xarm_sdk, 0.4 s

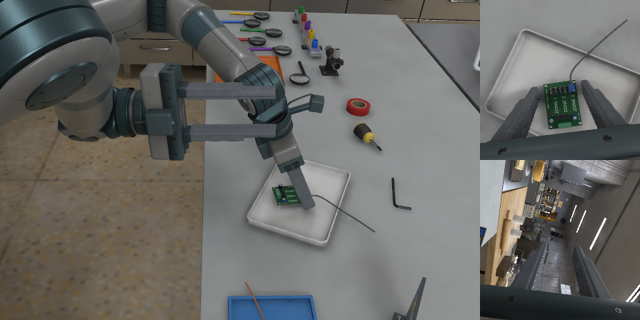R 582 176 315, 99 1 10, -10 16 98, 45. L 668 364 23, 40 10 -91, 26 -97 0, 72. Camera 585 -378 652, -5 79 -61, 99 10 4
right.set_servo_cartesian([582.1, 175.6, 314.7, 84.0, 9.2, 89.8])
right.set_gripper_position(296)
left.set_servo_cartesian([667.7, 363.8, 23.4, 179.8, -24.2, 15.1])
left.set_gripper_position(476)

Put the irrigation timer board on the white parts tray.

right.set_servo_cartesian([582.1, 175.7, 314.8, 83.9, 9.1, 89.7])
left.set_servo_cartesian([655.9, 360.6, 71.0, 179.9, -24.2, 14.6])
left.set_gripper_position(523)
